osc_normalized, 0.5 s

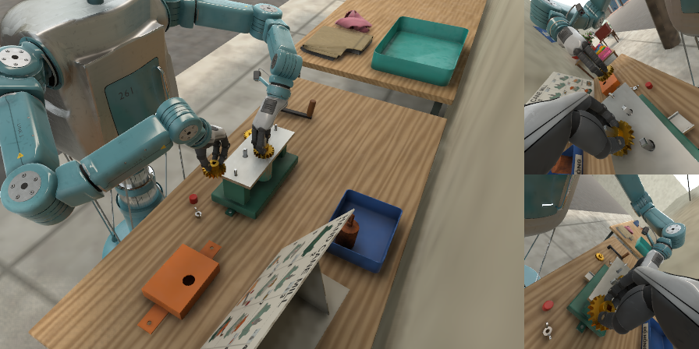R 431 -77 193, 0 0 -100, 0 100 0, 18, tips 16 30 124, 21 63 125, 4 63 125. L 479 93 150, 0 0 -100, -8 100 0, 18, tips 16 -32 124, 21 -63 125, 4 -65 125. Base. Camera 861 -609 797, -35 63 -69, 87 49 1

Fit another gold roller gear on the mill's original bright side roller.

[0.000, 0.000, 0.000, 0.000, 0.000, 0.000, 0.93, 0.000, 0.000, 0.000, 0.000, 0.000, 0.000, 0.000, 0.000, 0.000, 0.003, 0.004, -0.020, 0.000, 0.000, 0.000, 0.92, -0.002, 0.118, 0.044, 0.005, -0.077, 0.030, -0.003, -0.049, 0.020, 0.000, 0.000, 0.000]
